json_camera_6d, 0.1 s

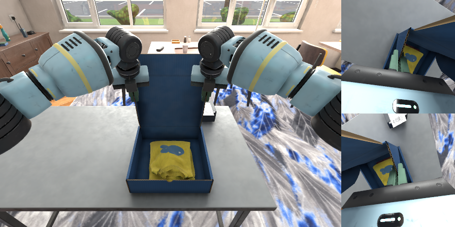R 125 -57 593, 4 58 81, 98 12 -13, 3. L -129 -57 595, -4 57 82, 98 -12 14, 3. Base. Head 0 38. Camera 616, 0 -79 -61
{"right": {"position": [0.125, -0.057, 0.593], "rotation": [0.172, -0.806, 0.566, 0.984, 0.117, -0.132], "gripper": 0.003}, "left": {"position": [-0.129, -0.057, 0.595], "rotation": [-0.181, -0.810, 0.557, 0.982, -0.124, 0.140], "gripper": 0.003}, "base": [0.000, 0.000, 0.000], "head": [-0.001, 0.660]}

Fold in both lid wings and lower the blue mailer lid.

{"right": {"position": [0.126, -0.036, 0.583], "rotation": [0.183, -0.859, 0.477, 0.982, 0.138, -0.129], "gripper": 0.006}, "left": {"position": [-0.129, -0.035, 0.585], "rotation": [-0.185, -0.860, 0.476, 0.982, -0.138, 0.131], "gripper": 0.006}, "base": [0.000, 0.000, 0.000], "head": [-0.002, 0.662]}
